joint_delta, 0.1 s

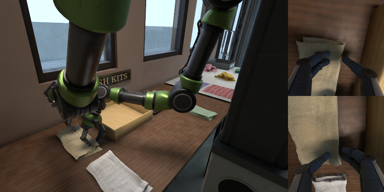R joints -28 6 86 36 -71 116, 456 46 32, -1 1 -100, -7 -100 -1, 29, tips 0 -24 146, 12 22 147, -12 22 147. L joints -12 30 50 41 -77 90, 620 36 32, 0 -1 -100, -6 -100 1, 29, tips 0 24 146, 12 -23 147, -12 -22 146. Torso joints 713. Base. Camera -102 370 546, 58 -71 -41, -76 -64 4

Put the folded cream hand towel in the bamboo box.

R499500500500500501501t500499500i500500500m500501500 L500500500500499501501t500500499i500500500m500500500 B500500500
